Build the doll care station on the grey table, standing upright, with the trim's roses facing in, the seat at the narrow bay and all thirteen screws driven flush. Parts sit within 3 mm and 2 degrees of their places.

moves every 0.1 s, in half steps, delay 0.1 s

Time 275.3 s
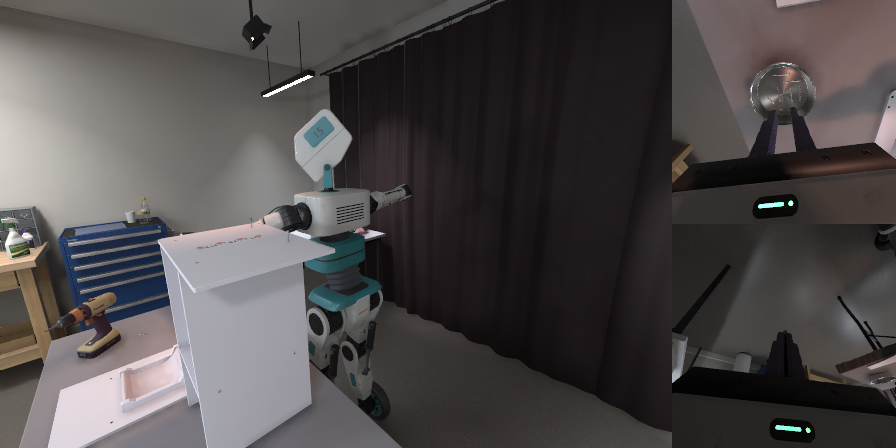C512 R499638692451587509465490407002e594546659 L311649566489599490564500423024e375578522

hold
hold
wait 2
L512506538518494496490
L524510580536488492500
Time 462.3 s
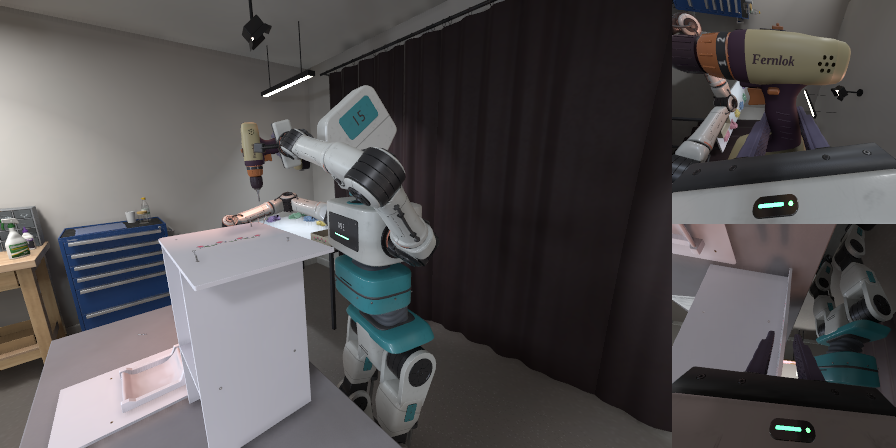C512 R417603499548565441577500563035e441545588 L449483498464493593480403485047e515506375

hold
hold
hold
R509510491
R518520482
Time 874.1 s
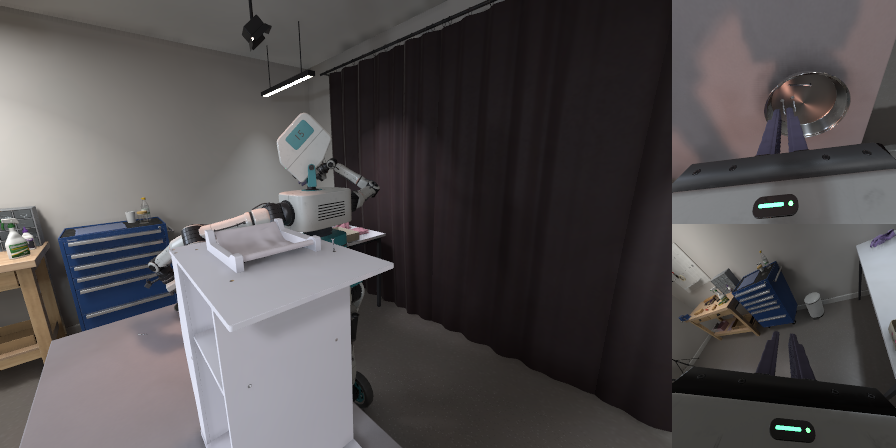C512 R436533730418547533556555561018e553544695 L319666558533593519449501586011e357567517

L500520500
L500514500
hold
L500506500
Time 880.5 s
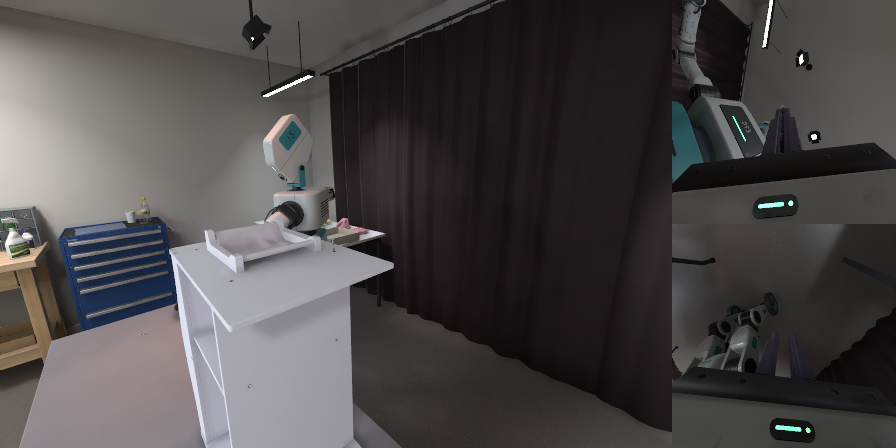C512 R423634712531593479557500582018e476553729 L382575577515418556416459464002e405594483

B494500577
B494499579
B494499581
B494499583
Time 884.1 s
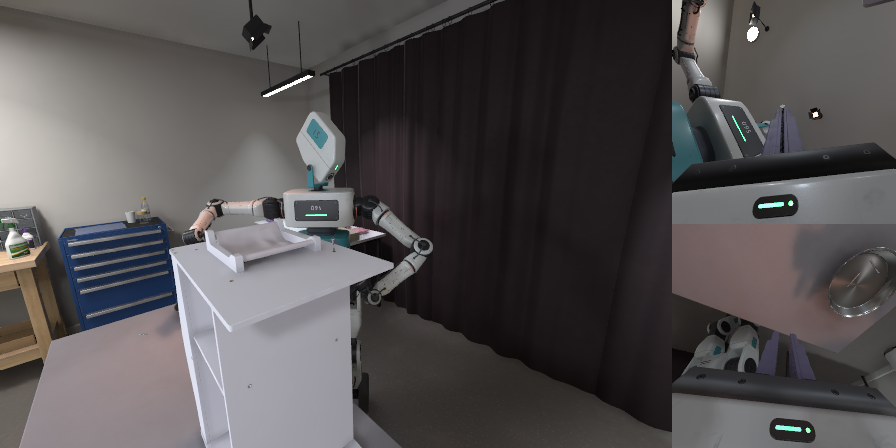C512 R358634558521593530418500557018e341553611 L492575515444418516536459416002e587594537

R473512503500502500506
R445526504500508500500
R419536510500516500500
R404540518500522500500
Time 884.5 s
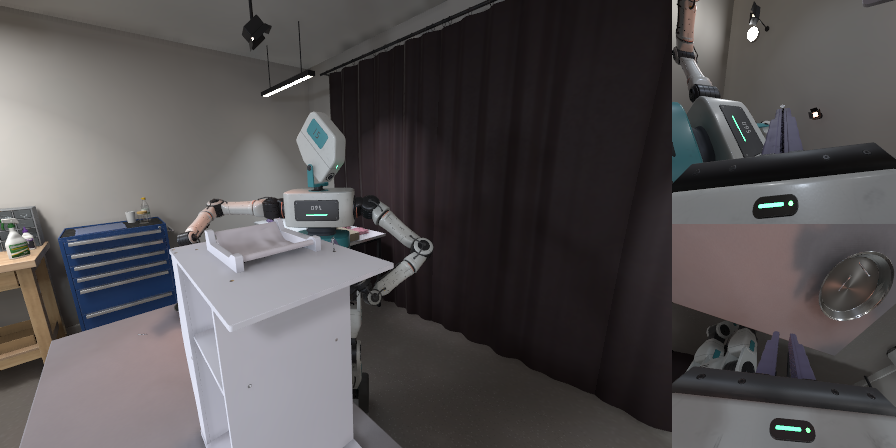C512 R350638559523593529421500561021e341553611 L492575515444418516536459416002e587594537

R397542519500524500500
R400544516500526500500
R410544510500522503500
R422542502500516503500
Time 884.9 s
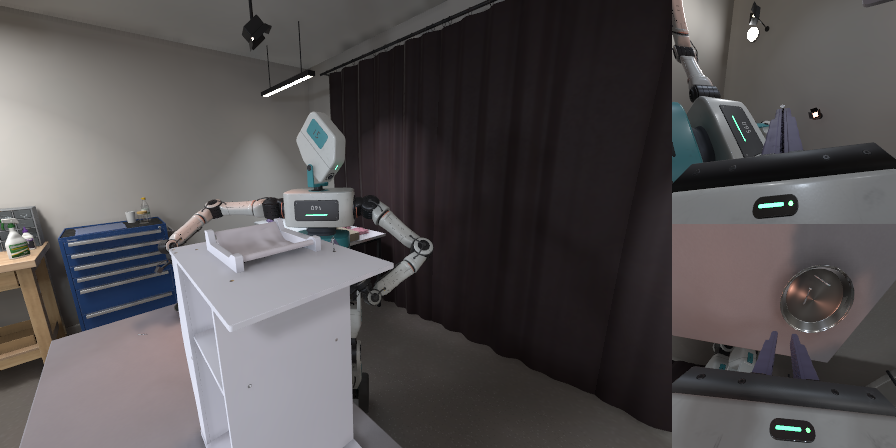C512 R326648563529593524435501576024e340554606 L492575515444418516536459416002e587594537

R439534498500510503500
R456526496500508503500
R476514497
hold
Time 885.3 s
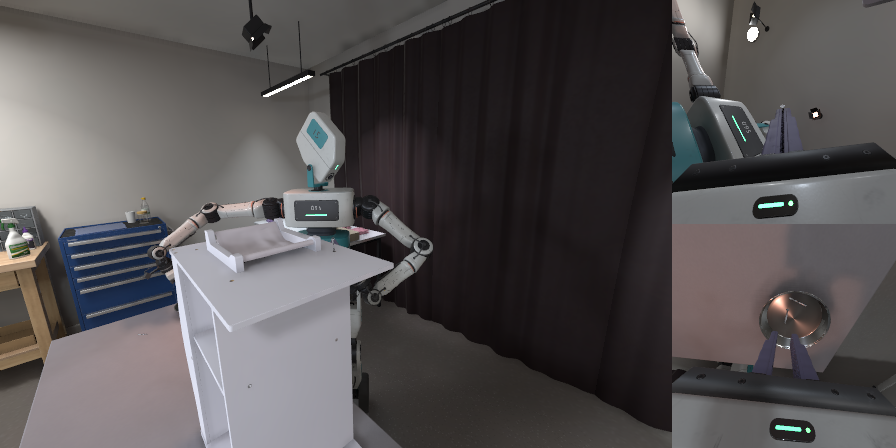C512 R316654563530593523440500580024e340557598 L492575515444418516536459416002e587594537

hold
hold
hold
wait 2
R500520500
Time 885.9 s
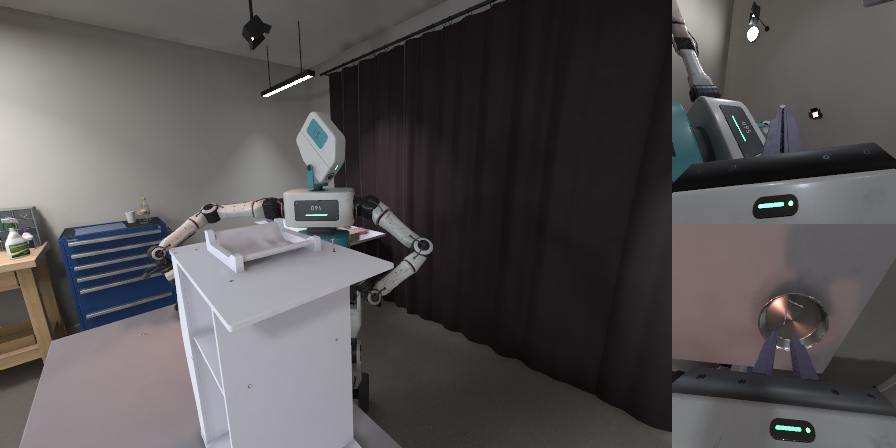C512 R316654563529593523440500580024e340557598 L492575515444418516536459416002e587594537

R500540497500502500500
R500544497
R499536498
R500530500
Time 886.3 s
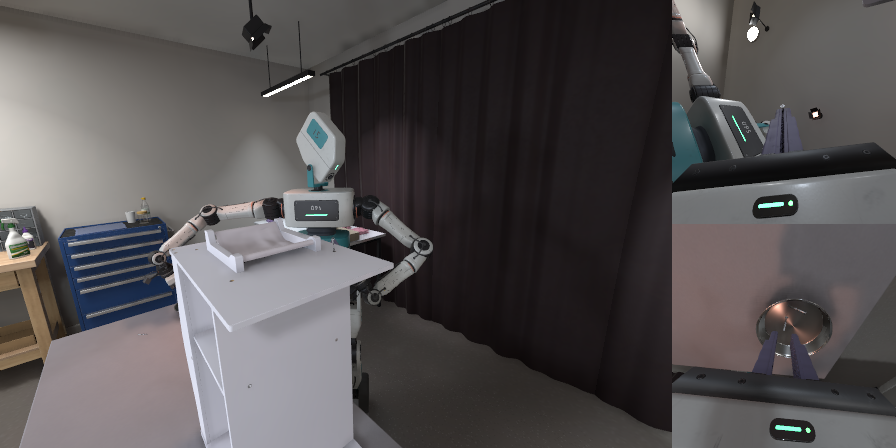C512 R316662562530593522440500580024e340560593 L492575515444418516536459416002e587594537

R500530500
R500528500
R499526498
R500520500
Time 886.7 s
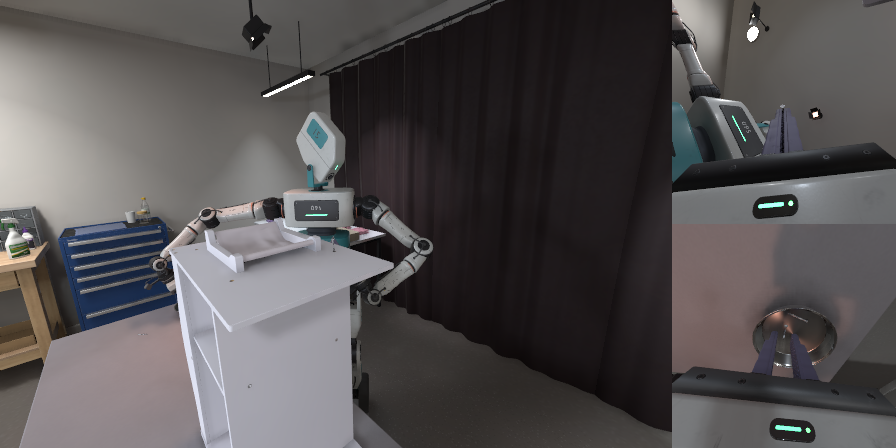C512 R316667562530593522440500580024e340562590 L492575515444418516536459416002e587594537

R500514500
hold
hold
R500506500500500500476
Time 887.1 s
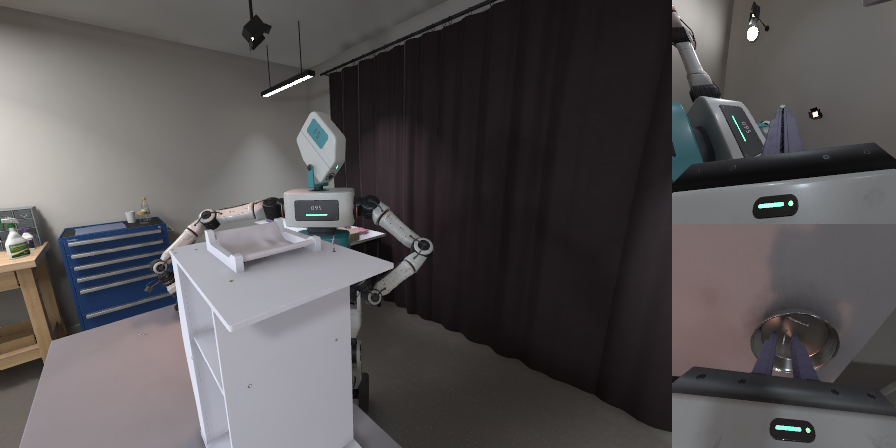C512 R316670562530593522440500580024e341564589 L492575515445418516536459416002e587594537

hold
hold
hold
hold
hold
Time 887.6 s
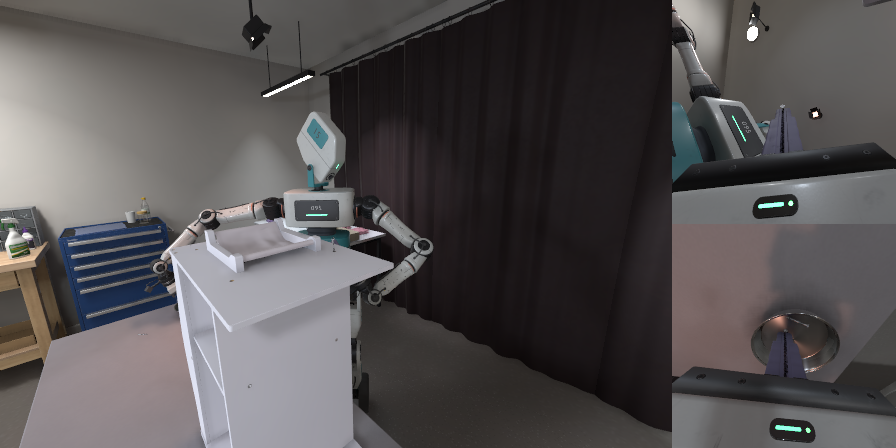C512 R316670562530593522440500580003e341564589 L492575515445418516536459416002e587594537

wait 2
E493498
E472490
E441479
E408467
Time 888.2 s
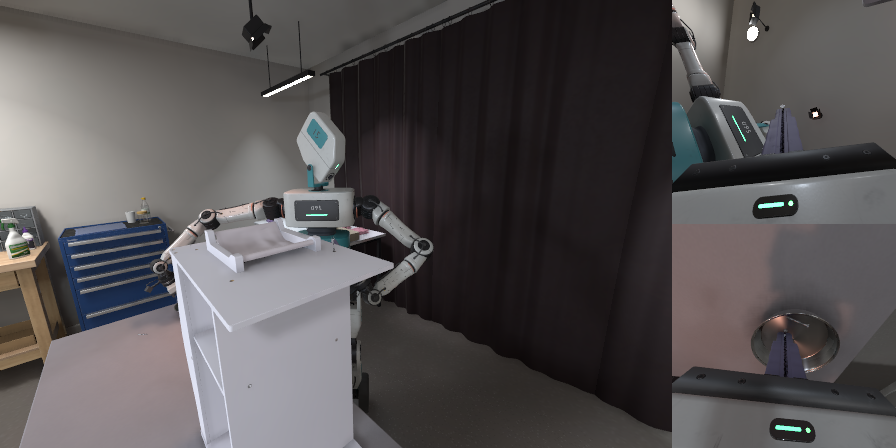C512 R316670562530593522440500580003e341564589 L492575515445418516536459416002e587594537

E380457
E361451
E354448
E360450
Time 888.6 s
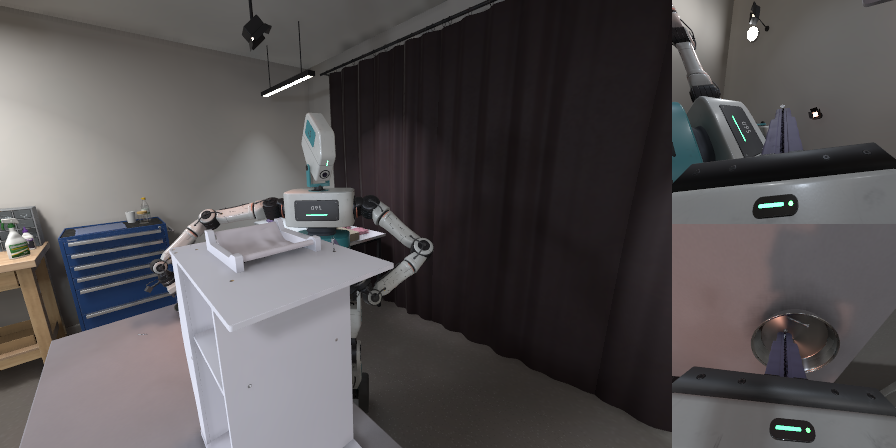C512 R316670562530593522440500580003e341564589 L492575515445418516536459416002e587594537

E377456
E405466
E440479
hold
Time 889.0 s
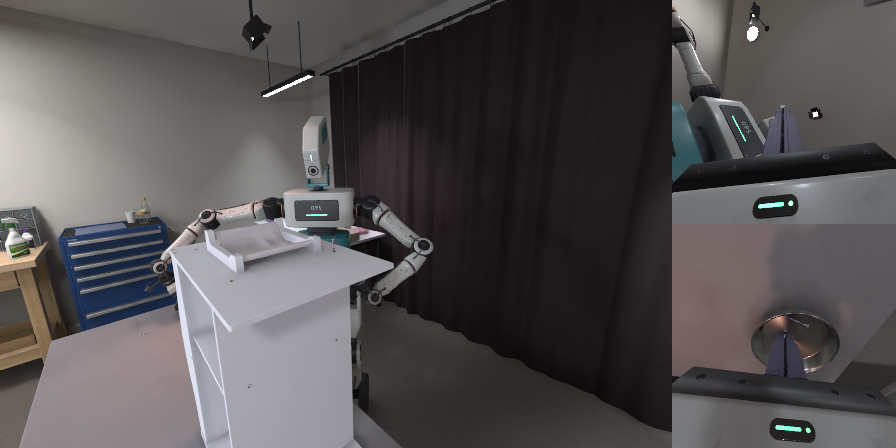C512 R316670562530593522440500580003e341564589 L492575515445418516536459416002e587594537

hold
hold
hold
hold
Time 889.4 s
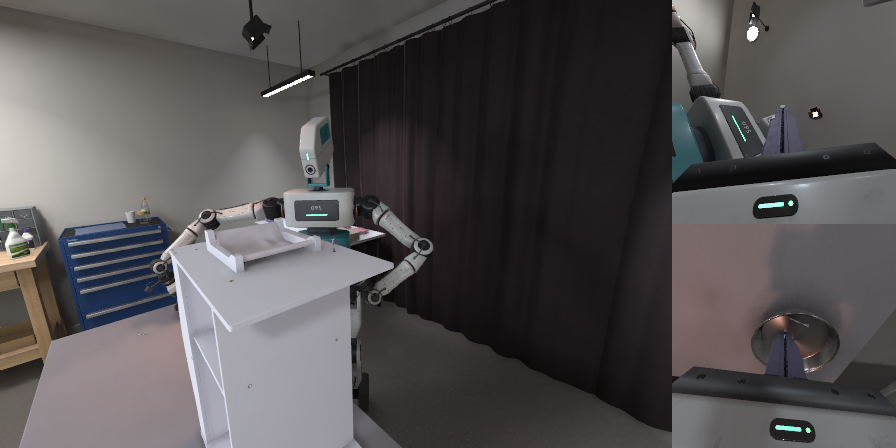C512 R316670562530593522440500580003e341564589 L492575515445418516536459416002e587594537

hold
R501480502
R500452500500500500500
R506428485496500501500
R515418470493498504500
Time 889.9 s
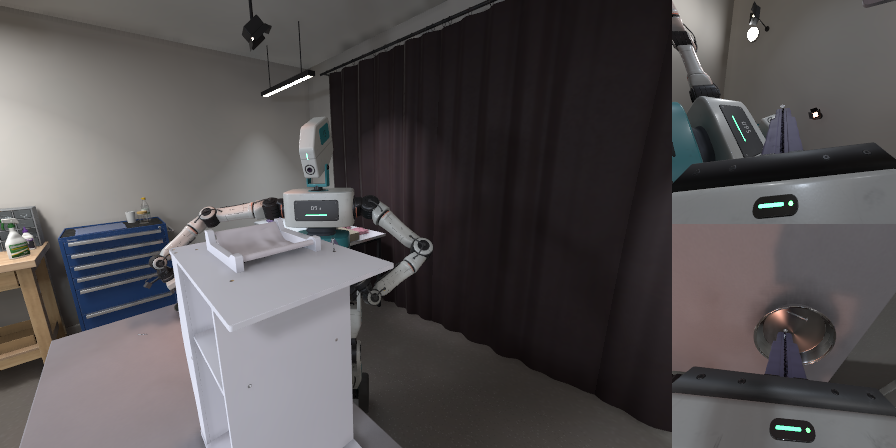C512 R316661561529593521440501580002e340559595 L492575515445418516536459416002e587594537

R529416446490496508500
R540416424487496511500
R546416414483494514500
R547416411482494514500
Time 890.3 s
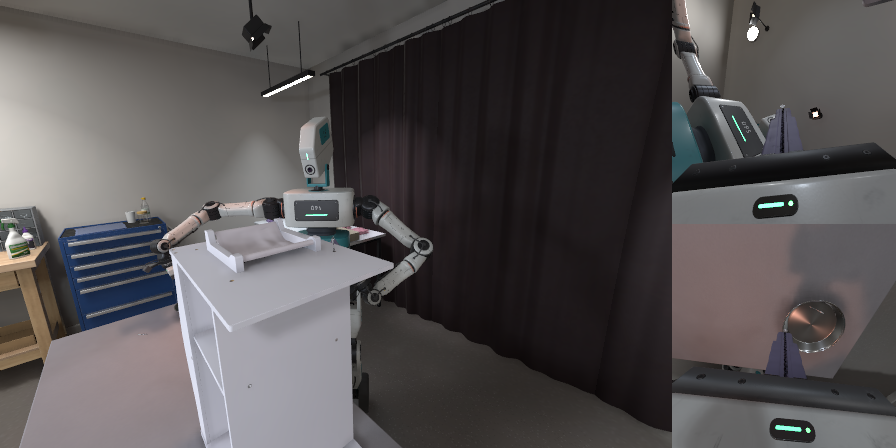C512 R324642546520597512437503578002e340554603 L492575515445418516536459416002e587594537

R547416411483496514500
R547418411483494512500
R546418409481494513500
R546418409482494514500
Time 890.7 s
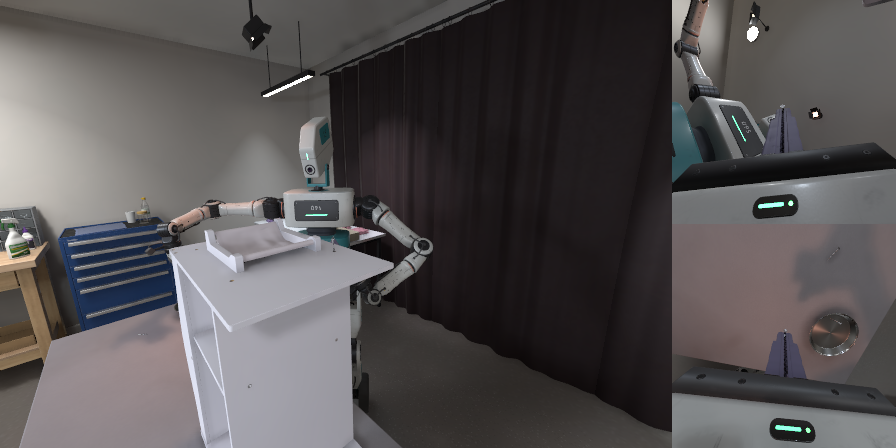C512 R333626529510599501434506575002e340553603 L492575515445418516536459416002e587594537

R548418409482494514500
R547420407482494514500e499488446 Le500500500
R547420407482494514500
R547416405480494517500
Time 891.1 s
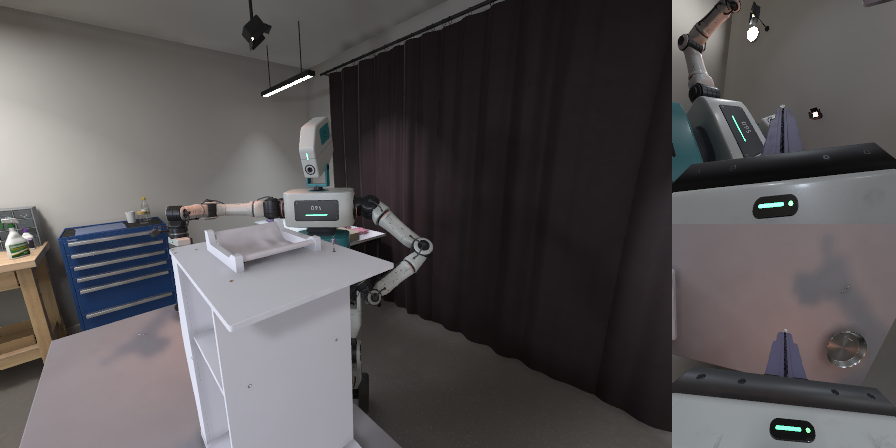C512 R345605506497599485429509570002e340551590 L492575515445418516536459416002e587594537

R549420406480494517500
R549420404480494515500
R549422404480492515500
R551422404478492518500
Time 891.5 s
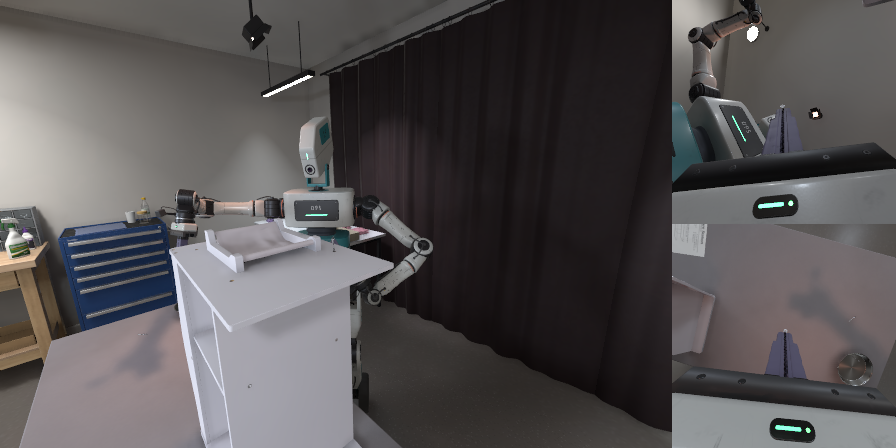C512 R355587485487595471425510565002e343546573 L492575515445418516536459416002e587594537

R551422404478494518500
R551420404478494518500e538460429
R550422402476494518500
R550424402476492518500
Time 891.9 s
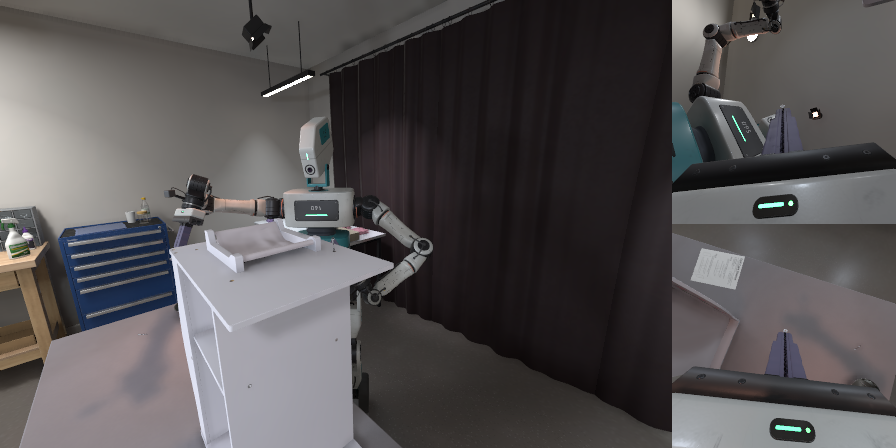C512 R365572466477588457421509561002e349541561 L492575515445418516536460416002e587594537

R552424401476492518500
R553424399475492521500
R553426399475492521500
R553424399473492521500
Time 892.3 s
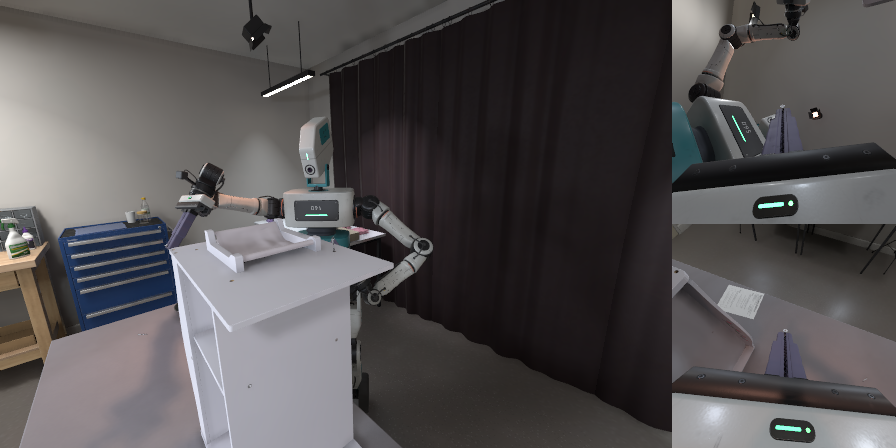C512 R378553442467573440416507554002e365532542 L492575515445418516536459416002e587594537

R553426399473492521500
R554428400473490521500
R549434406473492521500
R544440416475492521500
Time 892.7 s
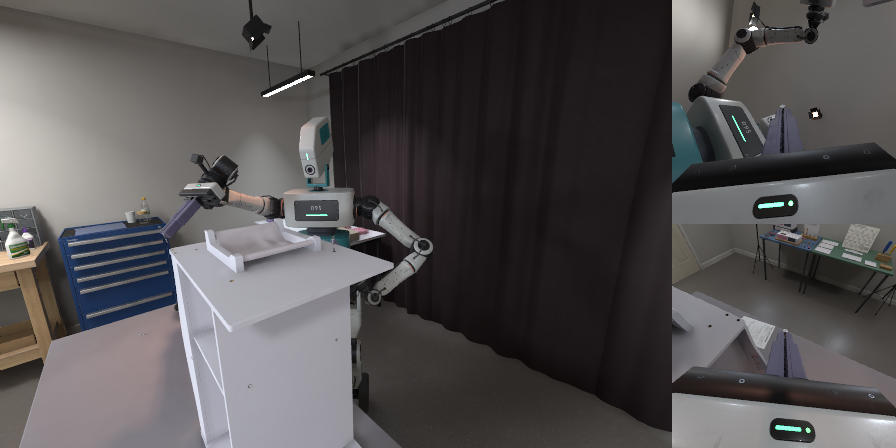C512 R390538420461555426412503548002e382527532 L492575515445418516536459416002e587594537

R535454434480494515500
R524468452485496511500
R512484473492496507500
hold
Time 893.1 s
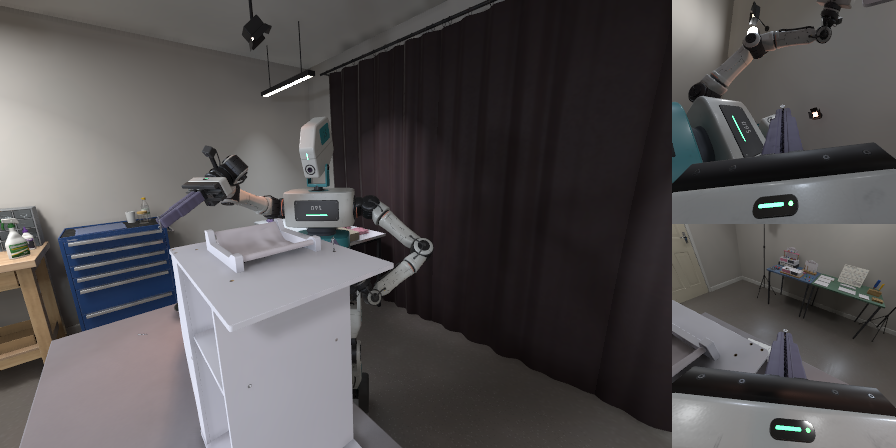C512 R396530410460543419411500545002e391526528 L492575515445418516536459416002e587594537

hold
hold
hold
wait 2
R516512491
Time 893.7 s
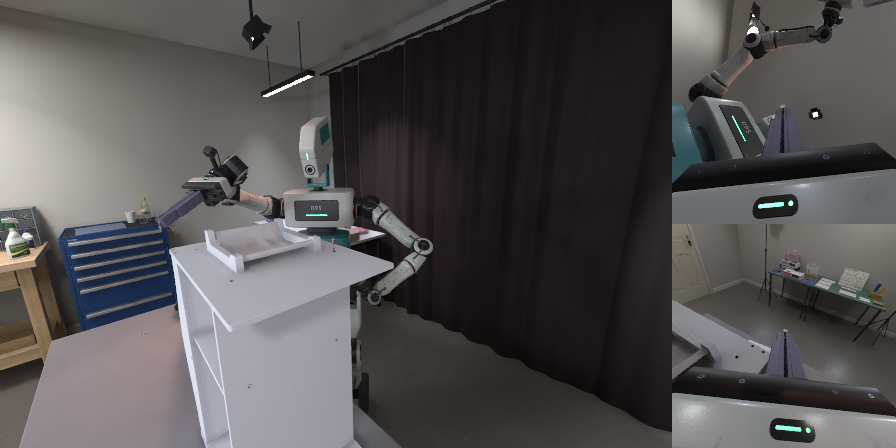C512 R396530409460542419410500544002e391526527 L492575515444418516536459416002e587594537

R531522479
R538528475500502500500
R535528478
R523526486
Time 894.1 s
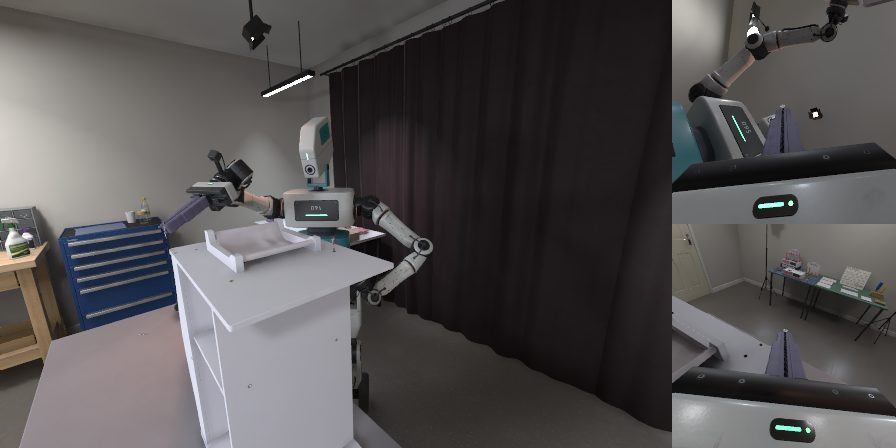C512 R403535405459543419411500545002e400528524 L492575515445418516536459416002e587594537

R511524494
R501522497
R500518500
R500514500
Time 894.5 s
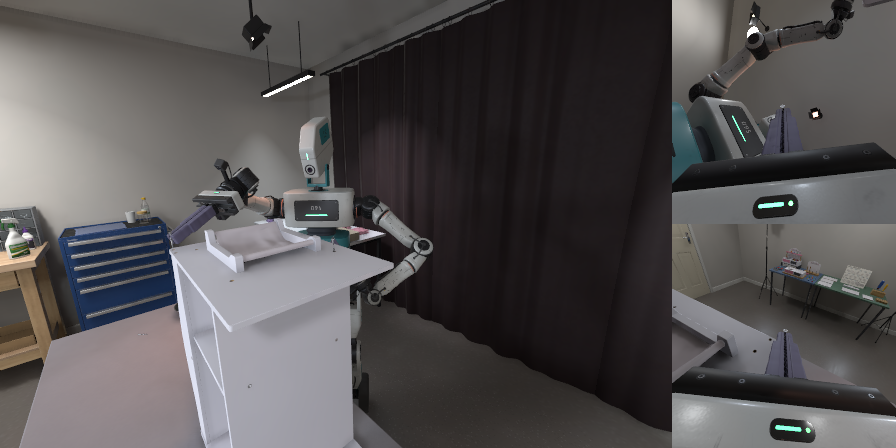C512 R405539404459543419411500545002e400530523 L492575515444418516536459416002e587594537

R500514500
hold
hold
hold
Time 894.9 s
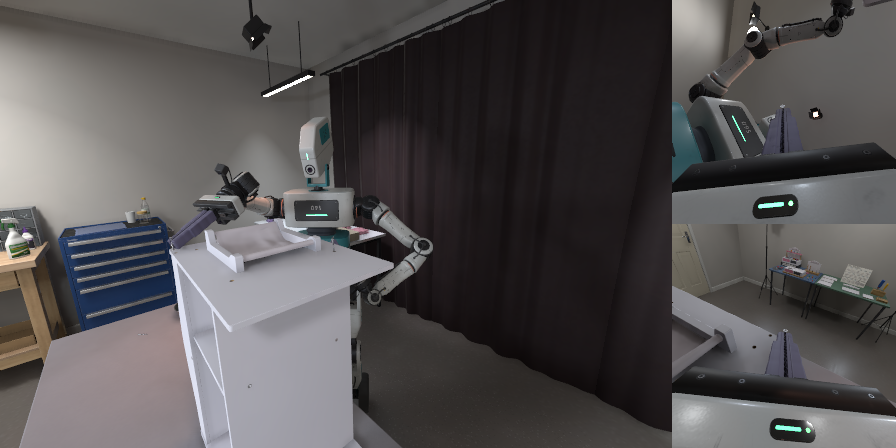C512 R405542404459543419411500545002e399531523 L492575515444418516536459416002e587594537

hold
R500502500500500500516
hold
hold
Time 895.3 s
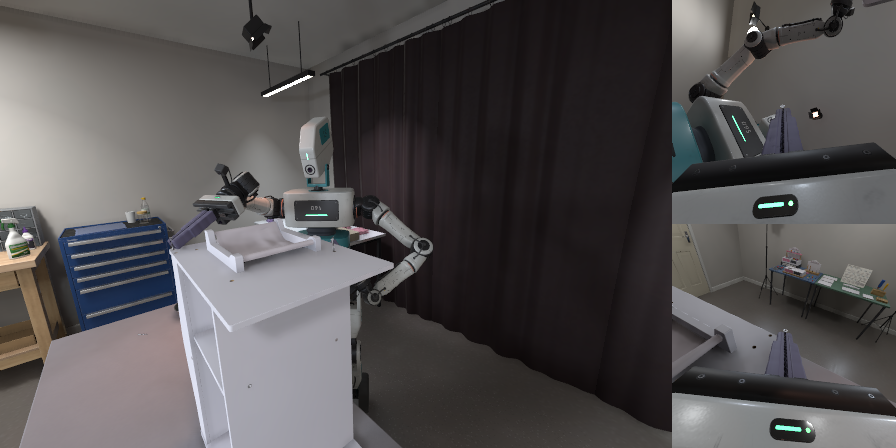C512 R405542404459543419411500545002e399531523 L492575515444418516536459416002e587594537

hold
hold
R499502498
hold
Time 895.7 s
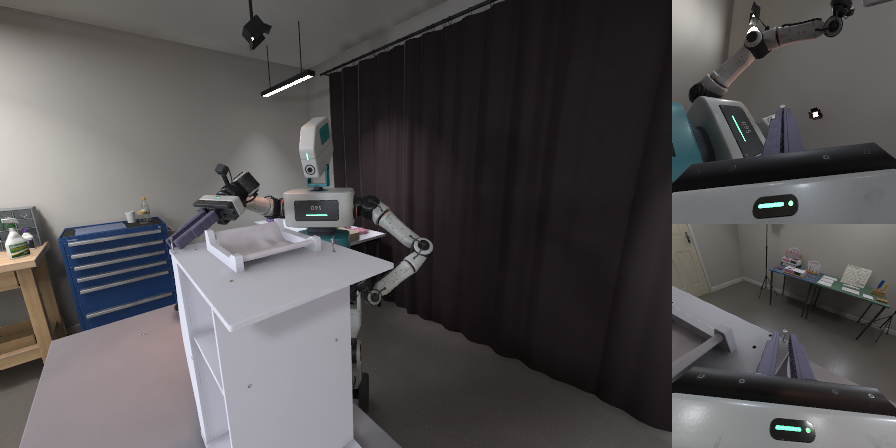C512 R405542404459543419411500545018e399531523 L492575515444418516536459416002e587594537

hold
hold
hold
hold
hold
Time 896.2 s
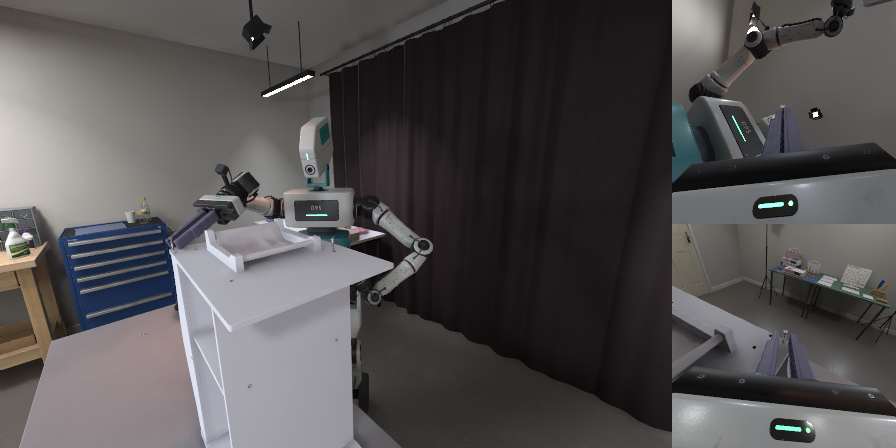C512 R405542404459542419411500545018e399531523 L492575515444418516536459416002e587594537

R509484520 L507484508497498509500
R515464546 L516466518494496519500
R508448575499500498500 L524452528492496526500
R494448599501500496500e426462543 L528442535489494531500
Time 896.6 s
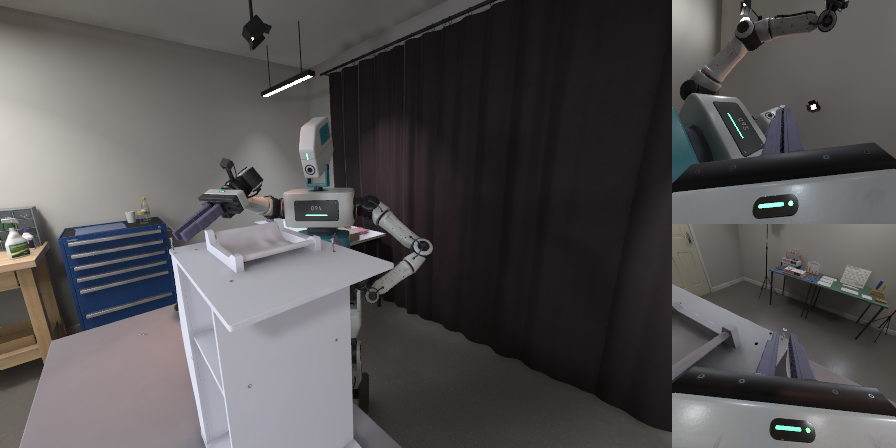C512 R407537410459543419411500545018e396529525 L494570518452414518541460418002e586595538

R482452613500498494500 L531436538488492535500
R477458623501498491500 L534434539487494538500
R483466628501500485500 L534436539487494538500
R491474629501500479500 L536436539487494538500e482508489
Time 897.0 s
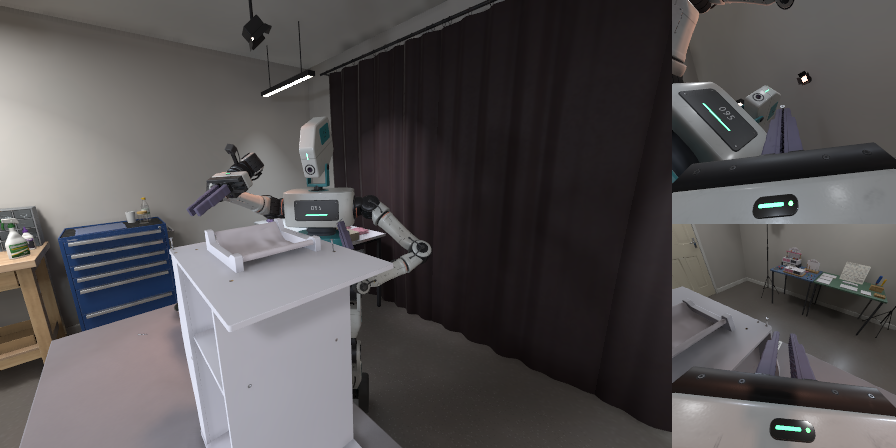C512 R404527436463544418410506544018e377523536 L501556526475406524555466424002e585597538

R512498627500498468500 L533442538488494535500e481506485
R534522617499496458500 L528446535490494533500
R554550581499494452500e459528530 L526454529490494528500
R569568543501494451500e473532513 L523464524491496524500
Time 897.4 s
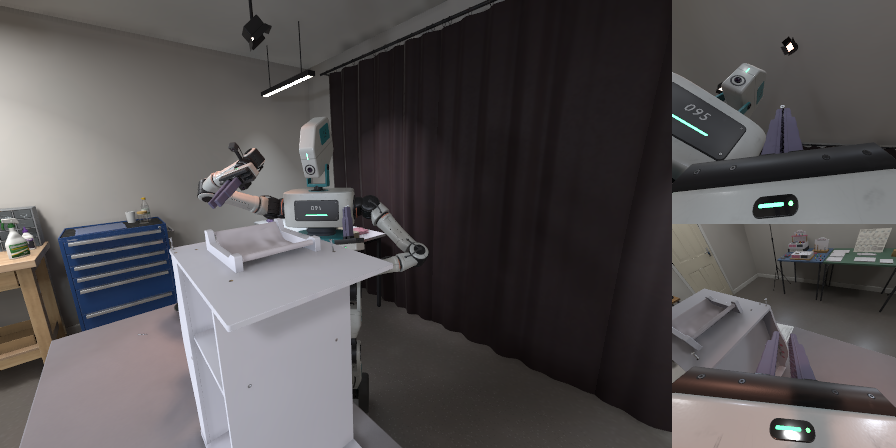C512 R408528462478550417414529541018e363524548 L508543535499405532566475429002e581599536

R563566513502496461500 L516472518494496519500
R546550500502498474500 L513478513496498514500
R525526498
R508508499 L501498502
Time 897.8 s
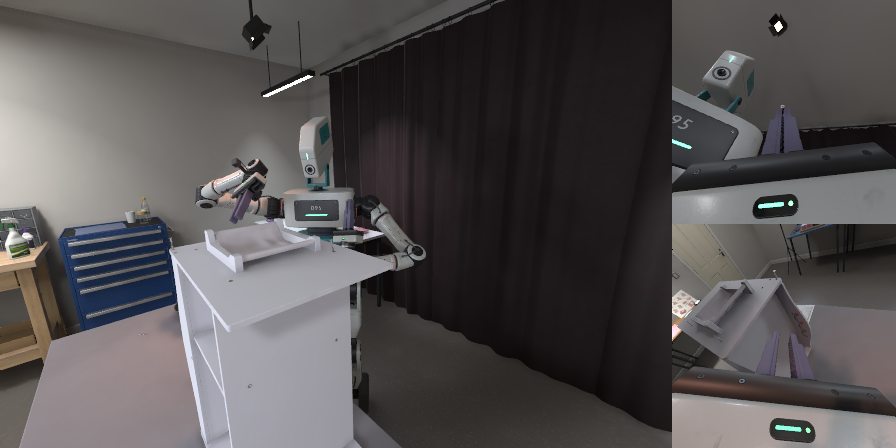C512 R420541465493555417423550539018e360531548 L512537538510407536571481432002e577600534

hold
L500500500
hold
hold
hold
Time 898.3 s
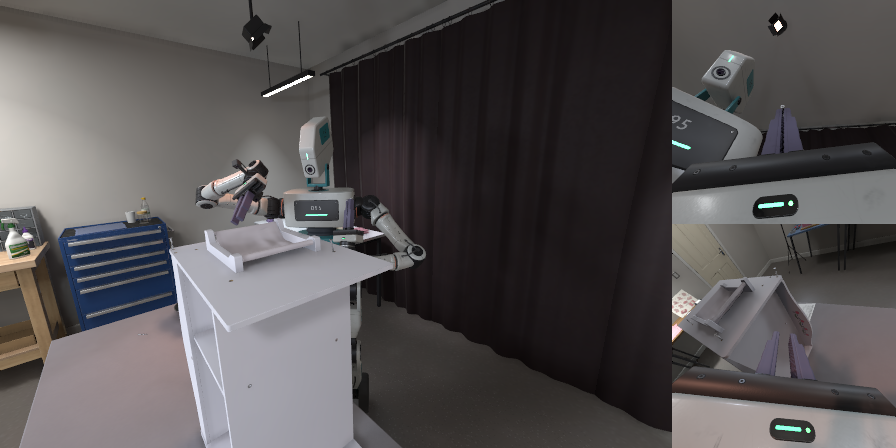C512 R420541465493555417422550539018e360531548 L512537538510407536570481432002e577600534

R500498500
hold
hold
hold
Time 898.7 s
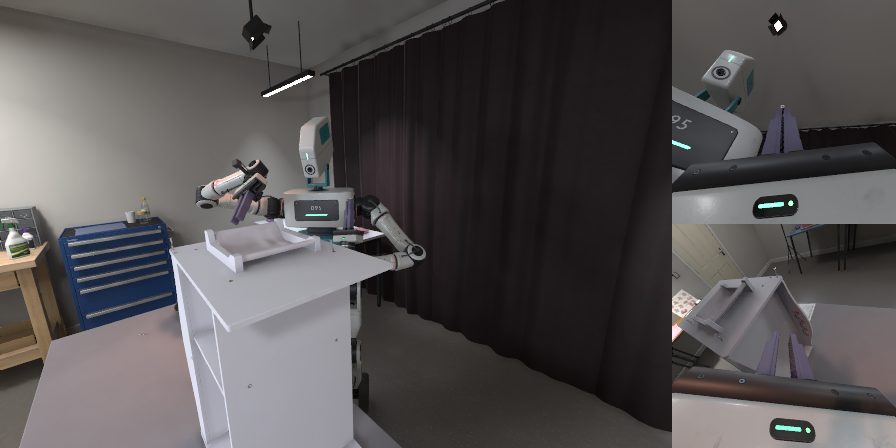C512 R420541465493555417422550539018e360531548 L512537538510407536570481432002e577600534

B501500499
B508500489
B520500472
R496504495 B531499455
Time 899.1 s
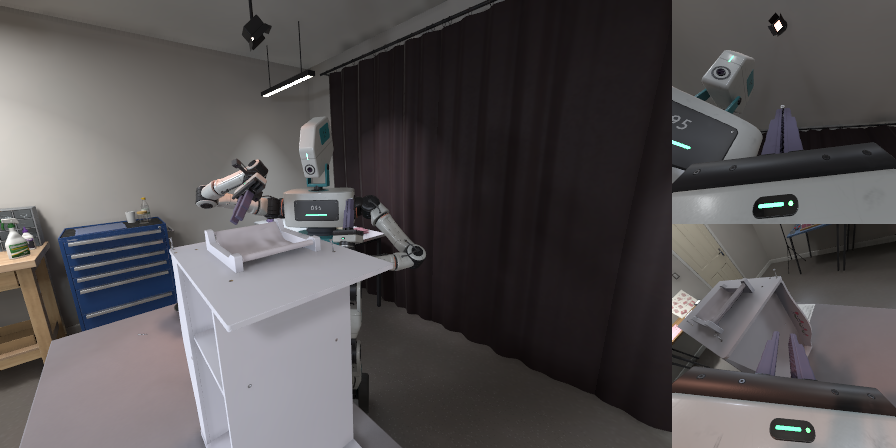C512 R417541465491555417423550541018e357531549 L510537536511407536569481430002e575600526

R493504494 L495502493 B537498447
R496502500499500498500 B536498448
B529499459
B517499476
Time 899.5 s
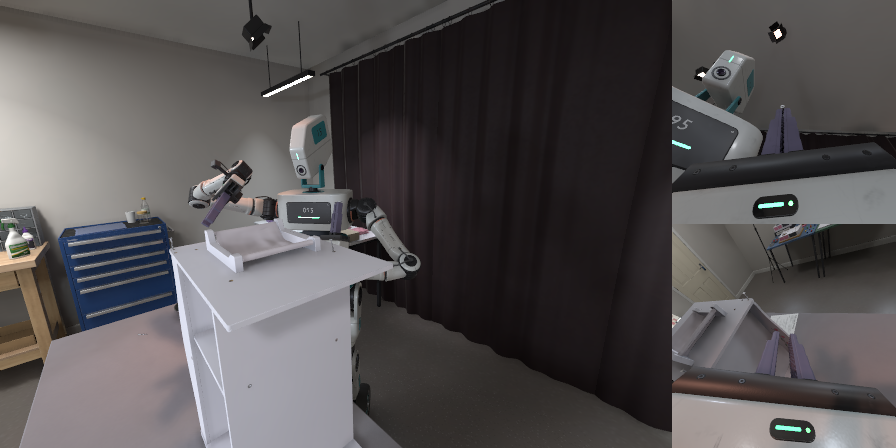C512 R393542460479555419431550552018e348532553 L496538516516407534557481420002e559600498

hold
R504496502 L505498504
hold
R501500497
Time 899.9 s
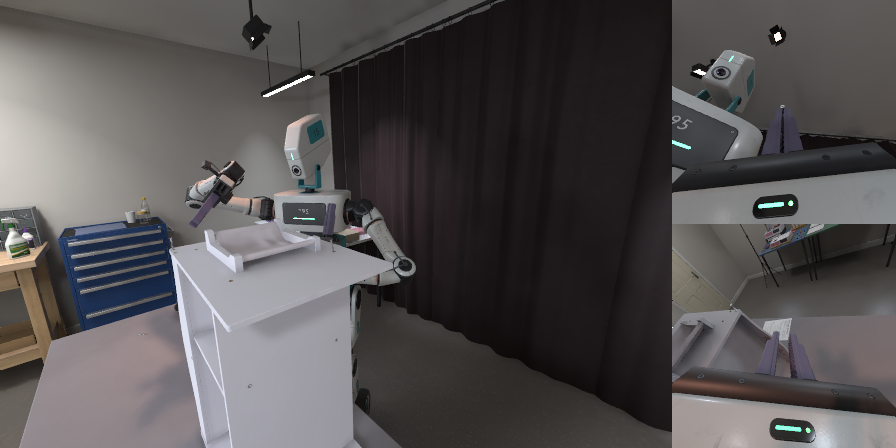C512 R389541460477554419432550553018e347531554 L494537514517407533555481419002e558600496

hold
hold
R501500502
hold
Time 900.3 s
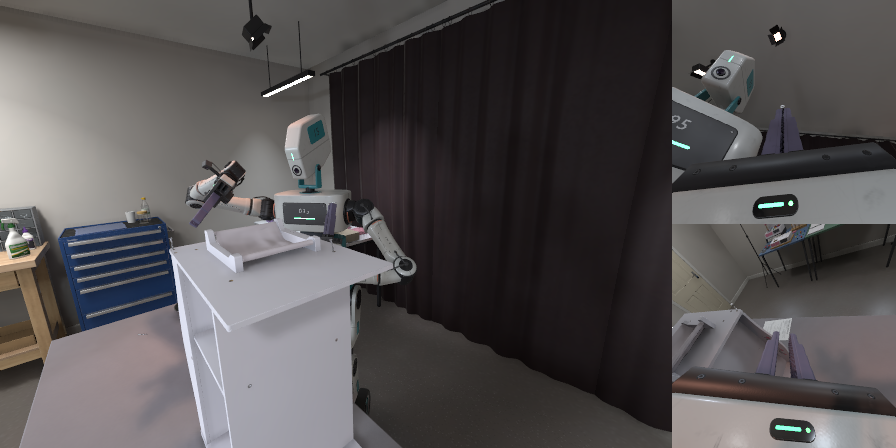C512 R389541460477554419432550553018e347531554 L494537513517407533555481419002e558600496

hold
L495480480490488490500
L490460458479474480500
L486450443470464471500
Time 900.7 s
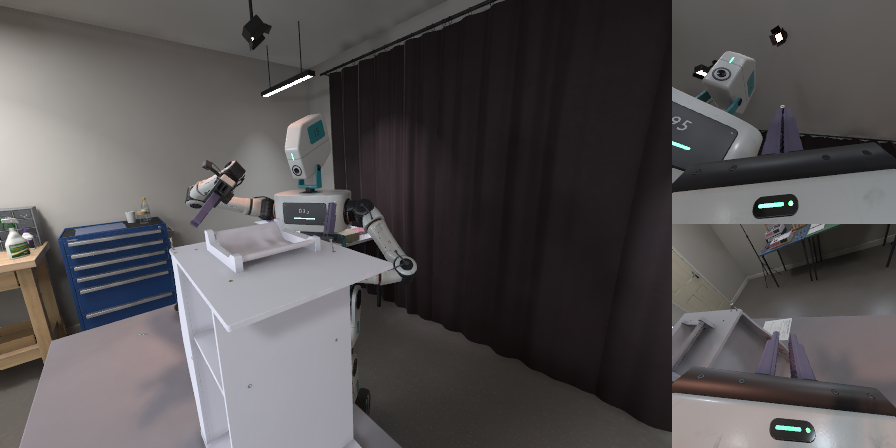C512 R389541460477554419432550553018e347531554 L493536512513408536557477421002e560598495

L480448436468458468500
L476450433465456467500
L473456432466454464500
L473462432466454464500
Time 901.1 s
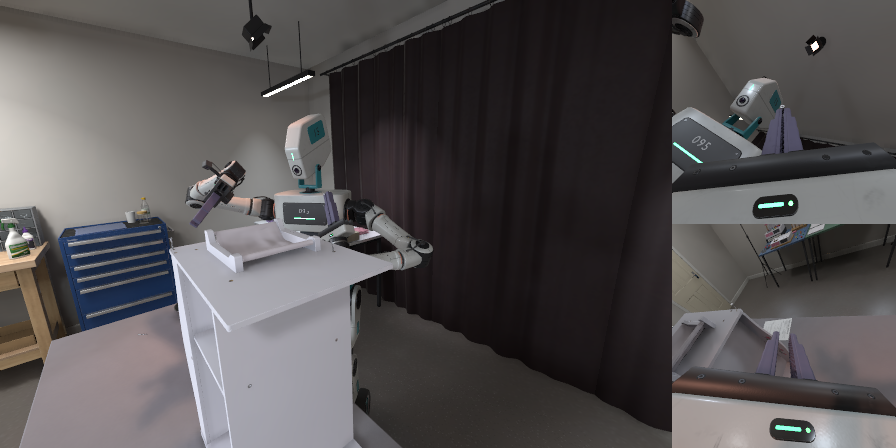C512 R389541460477554419432550553018e347531554 L489525498478421557568446451002e572580492

L472468435465454467500e529432502
L470472434465454467500e522436502
L469478433466454464500e518440504
L469482433466454464500
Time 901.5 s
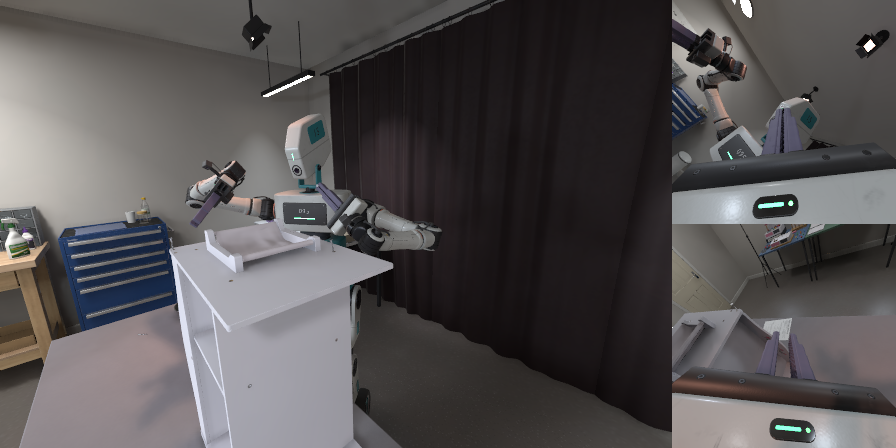C512 R389541460477554419432550553018e347531554 L482517482435453560558418498002e579562493

L468486431464456465500
L468488431464456465500
L465492430464454465500
L464494428464454465500
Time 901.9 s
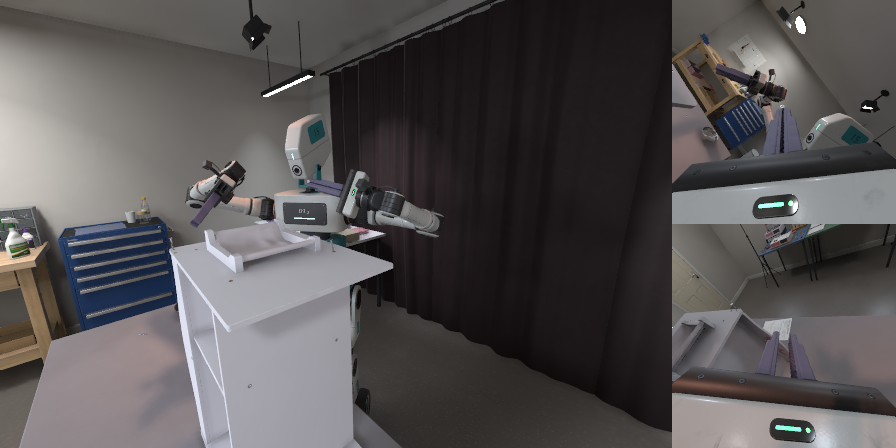C512 R389541460477554419432550553018e347531554 L475514466410488542528411536002e579551492

L466498427464454465500
L465500426464454465500
L462502425464454465500
L459506424464454465500
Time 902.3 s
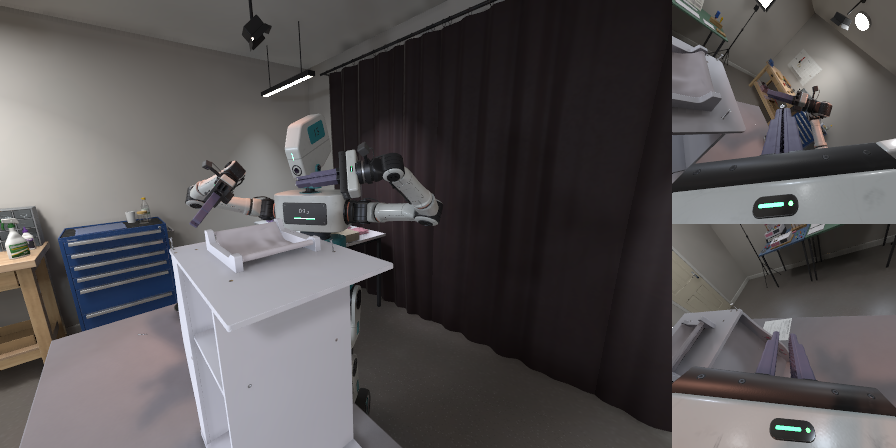C512 R389541460477554419432550553018e347531554 L468513450402520507489423563002e575540491

L458510422463454463500e475434500
L456514422463454463500
L452516419463454463500
L445522414463454463500
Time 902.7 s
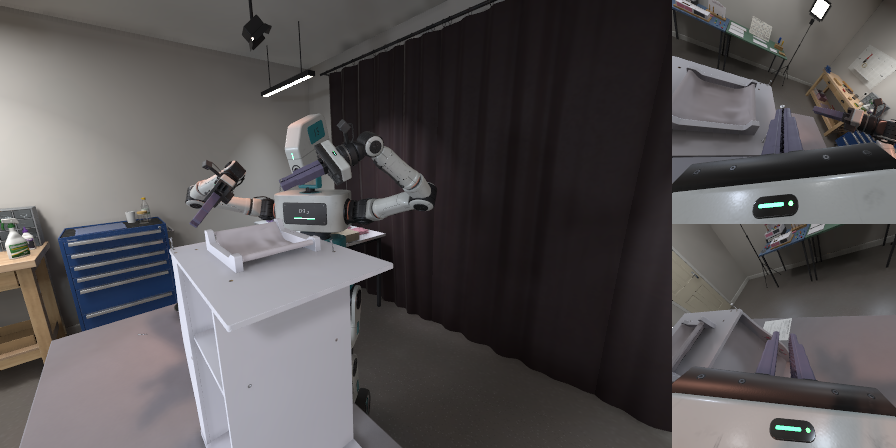C512 R389541460477554419432550554018e347531554 L459514433415541466448450569002e567525490

L436528412464456465500
L425536409465458467500
L416544409469462469500
L415550419476470477500
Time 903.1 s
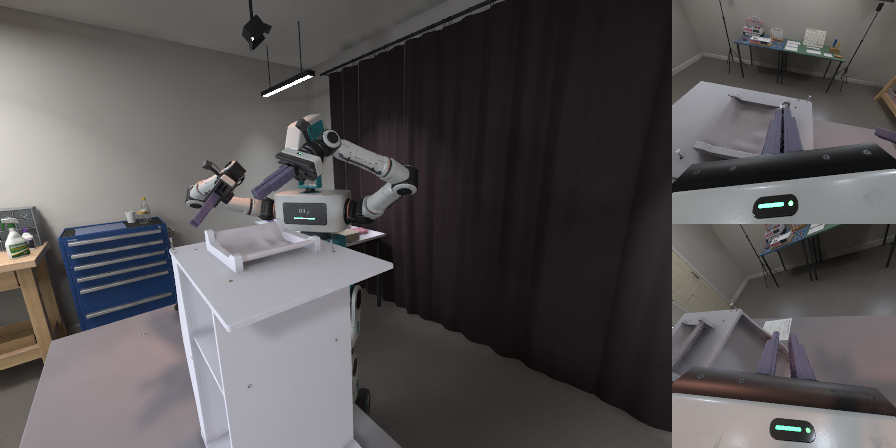C512 R389541460477554419432550554018e347531554 L448518415440546435421480559002e552515487

L421552434484480484500e383492488
L436546451490488490500e407504490
L454536468494494494500
L473528485498498497500
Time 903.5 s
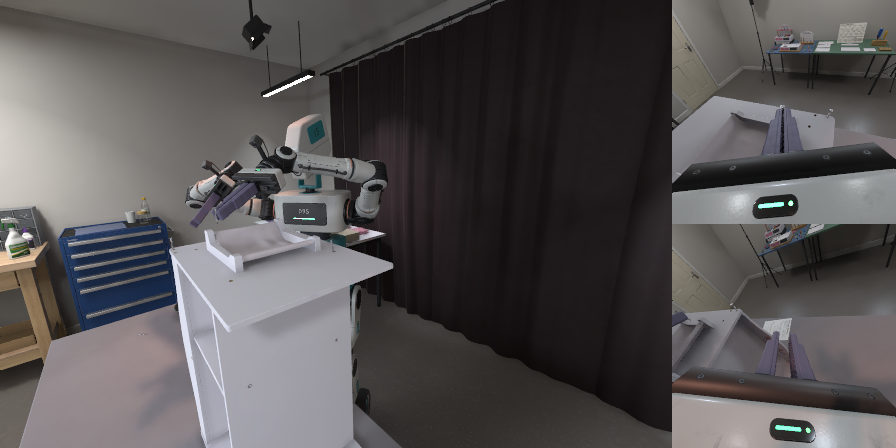C512 R389541460477554419432550554018e347531554 L430527399459543419411499545002e524513484

hold
hold
hold
hold
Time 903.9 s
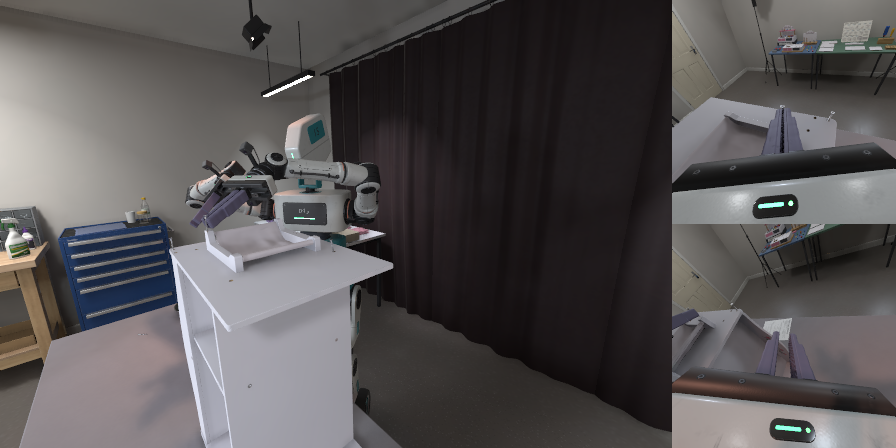C512 R389541460477554419432550553018e347531554 L428529398460542419410500545002e523513483

hold
hold
hold
hold
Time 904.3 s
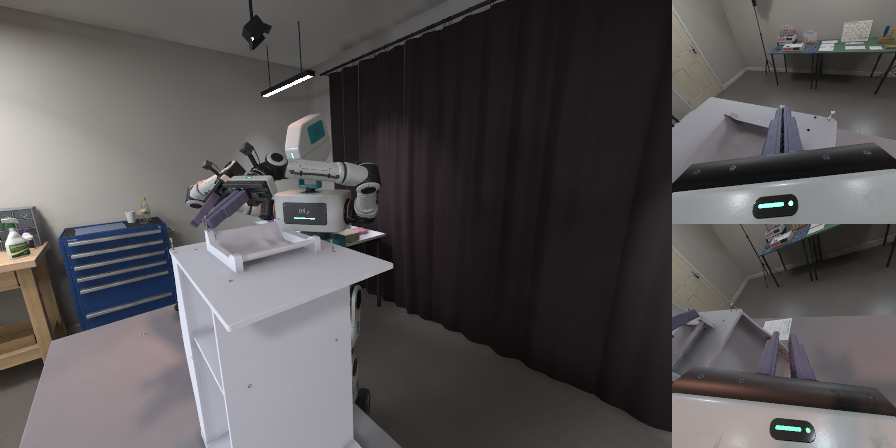C512 R389541460477555419432550553018e347531554 L428529398460542419410500545002e523513483

hold
hold
L478512510
L461524520
